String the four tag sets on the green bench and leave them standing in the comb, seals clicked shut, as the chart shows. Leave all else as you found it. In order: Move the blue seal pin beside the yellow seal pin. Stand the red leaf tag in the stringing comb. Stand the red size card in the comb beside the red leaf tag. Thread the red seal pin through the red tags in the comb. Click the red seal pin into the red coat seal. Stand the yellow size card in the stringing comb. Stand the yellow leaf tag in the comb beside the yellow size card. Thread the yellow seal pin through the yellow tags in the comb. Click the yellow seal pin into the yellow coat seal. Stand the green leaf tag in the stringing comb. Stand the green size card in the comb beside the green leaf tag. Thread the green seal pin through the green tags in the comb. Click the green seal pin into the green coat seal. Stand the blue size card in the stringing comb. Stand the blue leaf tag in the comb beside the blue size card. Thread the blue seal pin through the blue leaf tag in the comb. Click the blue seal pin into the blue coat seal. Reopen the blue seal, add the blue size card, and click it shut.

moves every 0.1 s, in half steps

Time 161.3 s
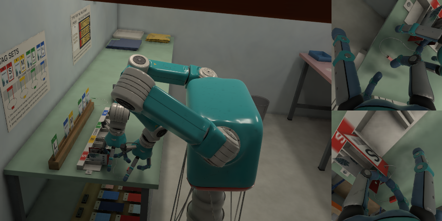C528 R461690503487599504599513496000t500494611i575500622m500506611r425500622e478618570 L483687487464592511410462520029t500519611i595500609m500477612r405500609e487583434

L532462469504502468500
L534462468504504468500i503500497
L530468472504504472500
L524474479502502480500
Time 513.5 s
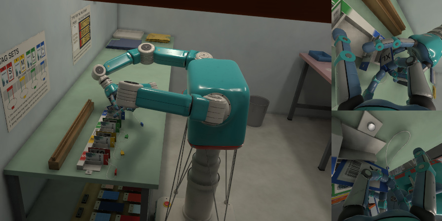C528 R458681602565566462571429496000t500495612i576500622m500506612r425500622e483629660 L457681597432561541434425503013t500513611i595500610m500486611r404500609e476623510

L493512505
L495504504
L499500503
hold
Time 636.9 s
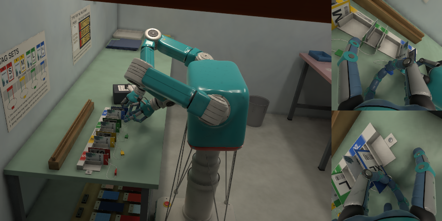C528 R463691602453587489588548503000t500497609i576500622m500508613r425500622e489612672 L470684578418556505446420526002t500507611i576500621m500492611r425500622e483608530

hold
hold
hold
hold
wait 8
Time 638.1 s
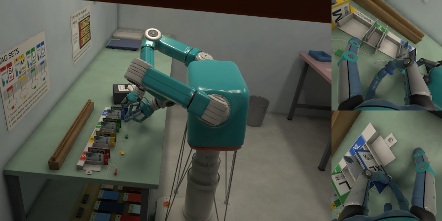C528 R463691602453587489588548503000t500497609i576500622m500508613r425500622e489612672 L470684578418556505446420526002t500507611i576500621m500492611r425500622e483608530

hold
hold
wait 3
R499496498
R498494501499500498500
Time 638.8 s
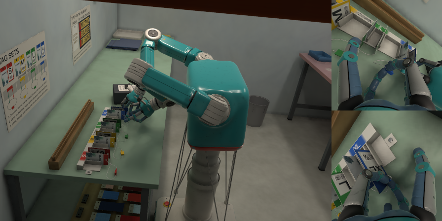C528 R463691602453587489588548503000t500497609i576500622m500508613r425500622e490612672 L470684578418556505446420526002t500507611i576500621m500492611r425500622e483608530

R498490501500500489500
R497484499498500479500
R497482499496500471500
R496480502496498465500e508486508
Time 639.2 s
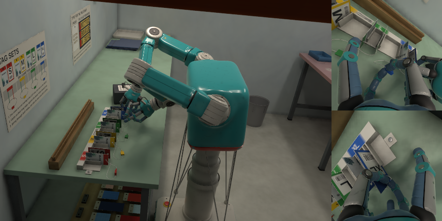C528 R462689602466593487594535502000t500497609i576500622m500508613r425500622e491609674 L470684578418556505446420526002t500507611i576500621m500492611r425500622e483608530

R494480500494498461500e503494503
R496480500494500461500
R496484500494500459500
R494484500494500459500 L501496502
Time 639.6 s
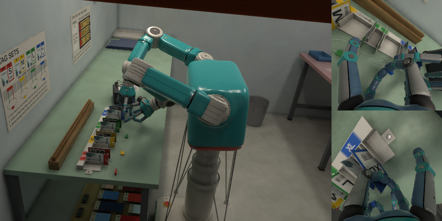C528 R461686602491598484599510502000t500497609i576500622m500508613r425500622e491610674 L470684578418556505446420526002t500507611i576500621m500492611r425500622e483608530

R494482500494500461500 L497488508506496500500
R493482499494500461500 L492480517513494499500
R491484499494500461500 L488472523516490497500
R489486500494500461500 L484466529518488497500
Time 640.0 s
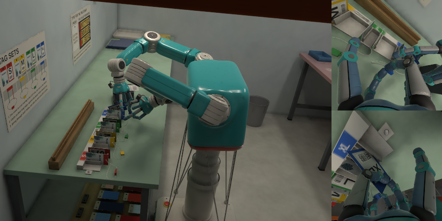C528 R460682602524595479597476503000t500497609i576500622m500508613r425500622e488616671 L469681581418557505444419517002t500507611i576500621m500492611r425500622e483607529

R489488500496502460500 L479470528516490497500
R487486499497502462500 L478480525513492499500
R485488500495502463500 L480490519
R487488501495502463500 L481496517503500501500
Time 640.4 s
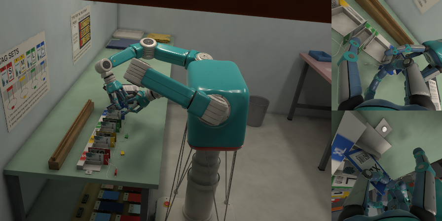C528 R457679602551583475586448503000t500497609i576500622m500508613r425500622e484624662 L464677587418558505443418506002t500507611i576500621m500492611r425500622e482607528

R490490502496500469500 L480498515
R493492499498500479500 L479500513
R497496499500502489500 L479502513
L479500513
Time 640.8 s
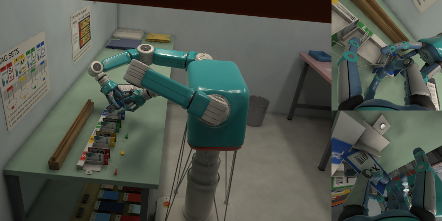C528 R455678602564572473575434504000t500497609i576500622m500508613r425500622e482629655 L459677590418557506443418506002t500507611i576500621m500492611r425500622e482609528

L485500511
L490500507
L494498502e502498506
hold
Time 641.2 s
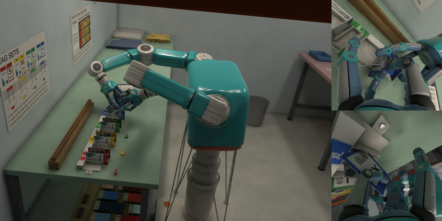C528 R455678602564572473575434504000t500497609i576500622m500508613r425500622e482629655 L456678591418557506443418506002t500507611i576500621m500492611r425500622e482609529

L503496501
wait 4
L503496501
hold
hold
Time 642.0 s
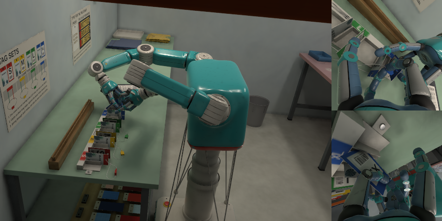C528 R455678602564572473575434504000t500497609i576500622m500508613r425500622e482629654 L456677592418557506443418506002t500507611i576500621m500492611r425500622e482609529

hold
Rt500509493i502500499m500481483r498500499 L500498500
Rt500514487m500474473 L498498501
Ri501500500m500474472r499500500 L496500502
Rt500513488 L496500502
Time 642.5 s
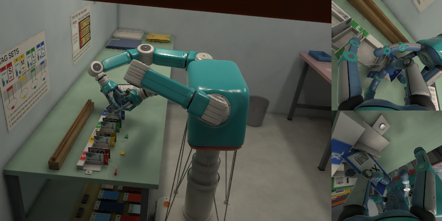C528 R455678602564572473575435504000t500498608i577500621m500508612r424500621e482629654 L455678592418557506443418506002t500507611i576500621m500492611r425500622e482609529

Rt500512489i499500501 L498498501
Rt500512490r501500501
hold
hold
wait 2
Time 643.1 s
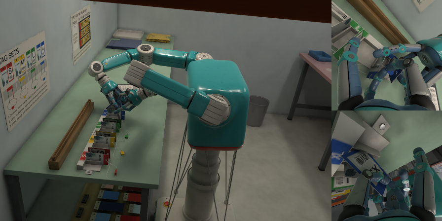C528 R455678602564572473575434504000t500498607i576500622m500508612r424500622e482629654 L455678592418557506443418506002t500507611i576500621m500492611r425500622e482609529

L495496504
L490494507
L493496505
L500496504
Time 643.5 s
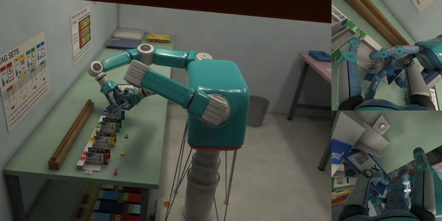C528 R455678602564572473575434504000t500498607i576500622m500508612r424500622e482629654 L453677593418557506443418506002t500507611i576500621m500492611r425500622e482610530

L502496506
L502498506
L502498506
Rt500512491m500473471 L500498506
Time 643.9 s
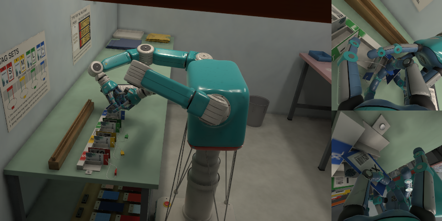C528 R455678602564572473575435504000t500498607i576500622m500508613r424500622e482629654 L453677594418557506443418506002t500507611i576500621m500492611r425500622e482610531

L500496506
L502496506
L502498506
hold
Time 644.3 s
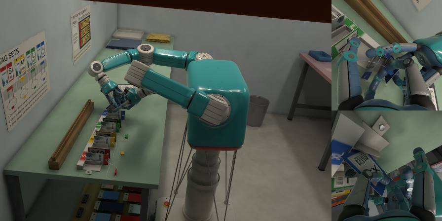C528 R455678602564572473575434504000t500498608i576500622m500508613r424500622e482629655 L453677595418557506443418506002t500507611i576500621m500492611r425500622e483610531

L502498504500500500500
hold
hold
L503496501
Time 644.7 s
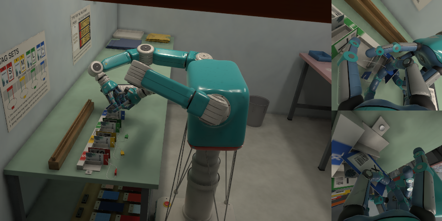C528 R455678602564572473575434504000t500498608i576500622m500508613r424500622e482629655 L453678595418557506443418506002t500507611i576500621m500492611r425500622e483610532

R502496495
hold
Rt500511492m500473470
L502496504
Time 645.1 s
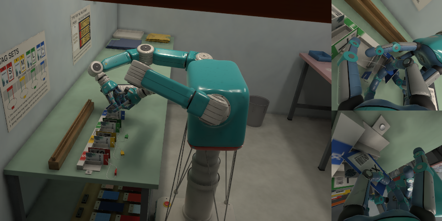C528 R455678602564572473575434504000t500498608i576500622m500508613r424500622e482629654 L453678595418557506443418506002t500507611i576500621m500492611r425500622e483610531

R502496495 L502498506
R501496493 L502498506
R502496490 L503498507500500500500
R502496490 L503496507
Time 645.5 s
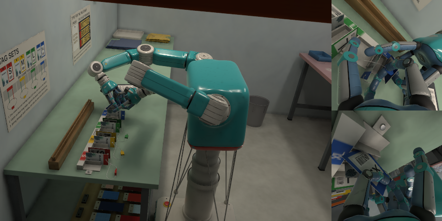C528 R455678602564572473575434503000t500498608i576500622m500508613r424500622e482629654 L453678595418557505443418505002t500507611i576500621m500492611r425500622e483611532

R502496490 L504496509
hold
hold
Rt500510494m500473469
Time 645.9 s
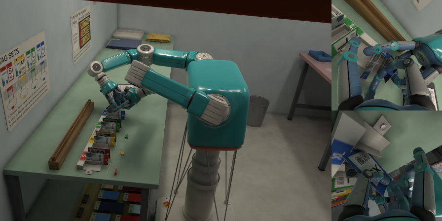C528 R455678602564572474575434503000t500499607i576500622m500508613r424500622e482629654 L453678596418557505443418505002t500507611i576500621m500492611r425500622e483611532

hold
hold
hold
hold
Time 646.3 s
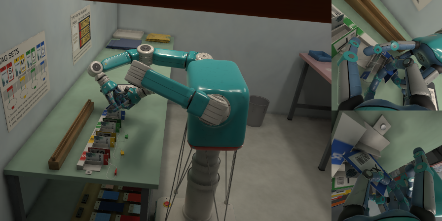C528 R455678602564572473575434503000t500498607i576500622m500508613r424500622e482629654 L453678596418557505443418505002t500507611i576500621m500492611r425500622e483611532

hold
R503496492
hold
hold
Rm500473468
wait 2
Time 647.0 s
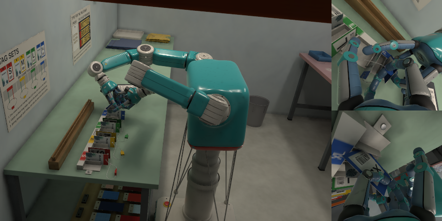C528 R455678602564572473575434503000t500498607i576500622m500508613r424500622e482629654 L453678596418557505443418505002t500507611i576500621m500492611r425500622e483611532

hold
R502496490
L503496507
R503496488
hold
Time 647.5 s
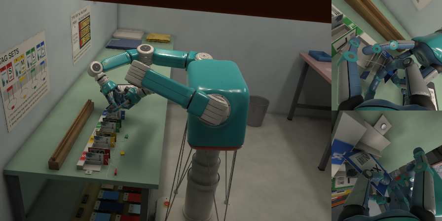C528 R455678601564572473575434503000t500498607i576500622m500508613r424500622e482629653 L453678596418557505443418505002t500507611i576500621m500492611r425500622e483611532

Rt500510495m500473467
hold
hold
hold
hold
